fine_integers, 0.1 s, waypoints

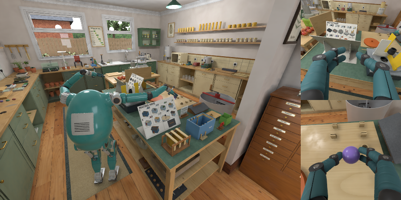R 425 -926 131, 37 -65 -66, -88 -48 -1, 37, tips 0 -27 145, 12 26 146, -12 27 147. L 537 1 389, 57 -74 -36, -79 -61 0, 25, tips 0 21 146, 12 -20 147, -12 -20 147. Base. Camera -1081 -497 792, 90 -6 -43, -7 -100 -1
42516,-92645,13119,21851,-12941,9939,3673,0,-2725,14517,1152,2603,14605,-1151,2712,14666,53744,63,38900,20149,-9882,13801,2454,0,2145,14558,1152,-2034,14654,-1152,-2004,14685,0,0,0

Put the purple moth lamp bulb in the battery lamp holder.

42551,-92752,12963,21865,-12954,9937,2194,0,-1860,14337,1151,2061,14500,-1151,1849,14473,53653,-71,38870,20153,-9957,13794,2438,0,2171,14511,1152,-2029,14638,-1152,-2055,14680,22,1504,18
